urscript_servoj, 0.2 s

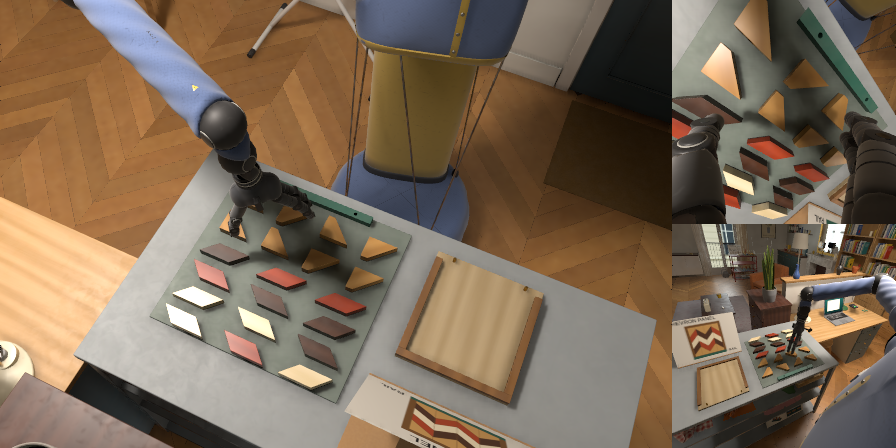R joints 90 61 -101 120 -73 1 34, 613 -309 122, -4 18 -98, -41 89 18, 152, tips 0 -92 177, 15 90 178, -15 90 178. Torso joints 805. Camera 1303 -52 1411, -48 -7 -88, -18 98 2
servoj([1.5710, 1.0607, -1.7641, 2.0923, -1.2743, 0.0247, 0.5901])
rq_move(0)
set_thumb([0.000, -0.092, 0.177])
set_index([0.015, 0.090, 0.178])
set_middle([-0.015, 0.090, 0.178])
set_torso([0.805])

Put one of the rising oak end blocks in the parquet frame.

servoj([1.5788, 1.0363, -1.7699, 2.0933, -1.2999, 0.0004, 0.5834])
